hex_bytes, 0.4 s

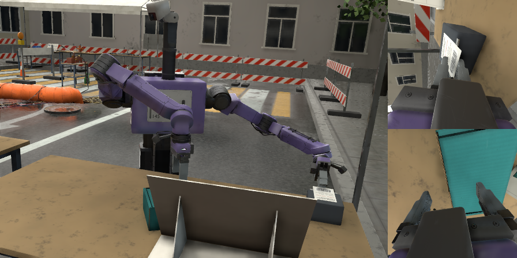R -26 473 1162, 1 100 -3, 28 -3 -96, 94. L 533 521 1236, -24 37 -90, 10 93 36, 19. Base. Camera 1388, 1 25 97, 100 -6 0

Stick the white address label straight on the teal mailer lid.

800800800800800800000800800800800800800FFF800800800
